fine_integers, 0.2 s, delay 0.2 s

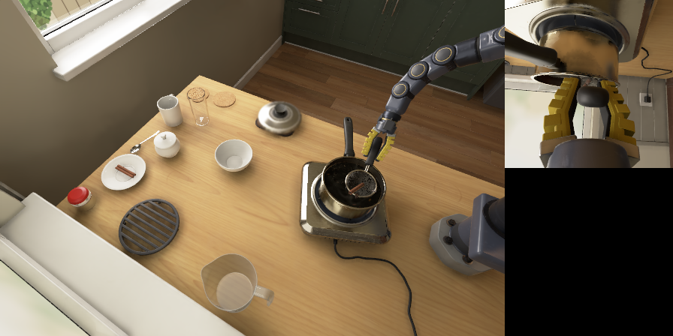R 332 -50 181, 0 69 -72, -100 0 0, 17. Camera 406 505 760, 28 -49 -82, -87 -49 -1
33175,-4952,18141,-17759,17753,7095,1742

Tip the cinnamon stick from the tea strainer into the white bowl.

33103,-5034,20103,-16681,16744,8323,544
